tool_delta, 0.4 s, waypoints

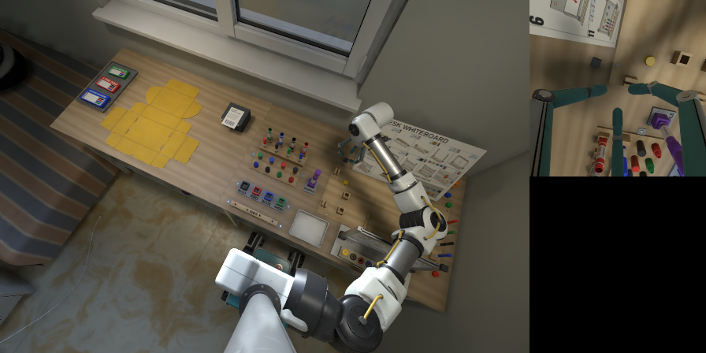R 374 951 468, 0 100 -1, -66 -1 -75, 35, tips 0 -24 200, 20 12 199, -21 12 200. Base. Camera 1094, 0 93 36, 100 0 0

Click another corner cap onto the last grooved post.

R500443535500499484500t500499500i500500500m500500500 B500500500
